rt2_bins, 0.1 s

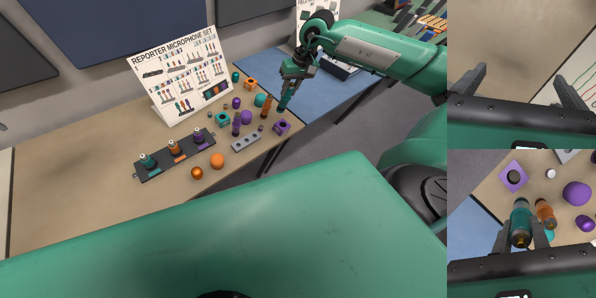R 510 -411 172, 0 0 -100, 23 97 0, 29. L 447 459 298, -1 0 -100, -60 80 1, 110. Base. Camera 118 -20 568, 48 -15 -86, -30 -95 0

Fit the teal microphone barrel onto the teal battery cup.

0 121 145 131 128 127 138 210 128 128 128 128 128 128 0 128 128 128
